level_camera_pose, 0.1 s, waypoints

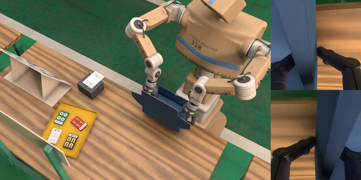R 75 1434 934, -9 97 -23, 82 -6 -57, 3, tips 0 -6 144, 0 14 144. L 276 1436 798, -18 97 -17, 83 6 -56, 3, tips 0 7 144, 0 -12 143. Base. Camera 2333, 0 81 58, 100 0 0
R519859483491597477582494443003t500500500i500500500 L569859450482597483583506444003t500500500i500500500 B500500500

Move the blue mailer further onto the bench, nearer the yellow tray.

R523857477490597478579494439000t500522487i500476489 L570857440480597485579507440000t500477487i500523489
